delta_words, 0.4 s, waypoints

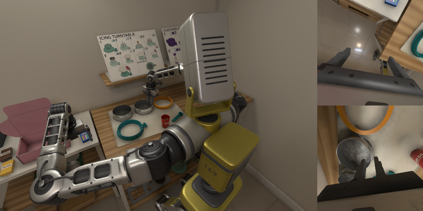R -77 613 906, -10 99 8, 79 12 -60, 24. L -402 562 469, 0 100 0, 78 0 62, 110. Base. Camera 725, -1 58 81, 100 2 0

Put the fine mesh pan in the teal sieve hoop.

R left 6 down 65 away 4 tipaway 0 L tipaway 0 B500500500
